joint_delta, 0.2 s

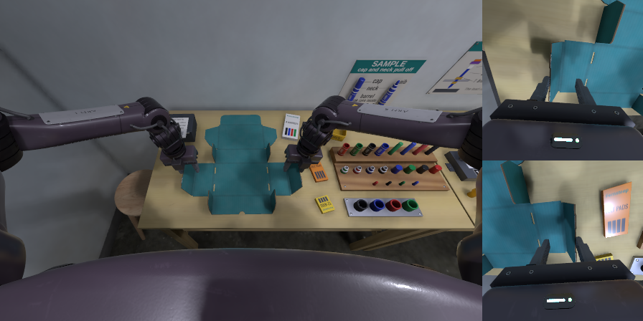R joints 82 41 -110 88 -60 -1 136, 486 -197 882, 0 10 -99, 1 -99 -10, 52. L joints 81 42 -109 89 -60 -2 138, 480 195 882, 1 -11 -99, 2 -99 11, 51. Torso joints 830. Base. Head 0 58. Camera 118 0 1527, 53 0 -85, 0 -100 0

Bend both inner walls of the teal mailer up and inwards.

R486479503489532521504498 L479476513484526513501498 T498 B500500500
